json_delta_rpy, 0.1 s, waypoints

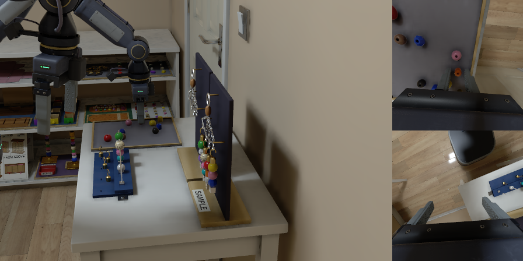R 377 -311 268, -11 2 -99, 30 95 -2, 110. L 556 303 22, 0 0 -100, 0 100 0, 29. Base. Camera 486 -1196 594, 15 91 -38, 99 -16 0

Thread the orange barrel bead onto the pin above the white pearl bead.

{"right": {"position": {"x": -0.1, "y": -0.2, "z": -0.4}}, "left": {"position": {"x": 0.0, "y": 0.2, "z": -7.2}, "rotation": {"roll": -0.3, "pitch": -0.3, "yaw": 0.3}}, "base": {"forward": -0.6, "left": 0.0, "turn_left": 0.0}}
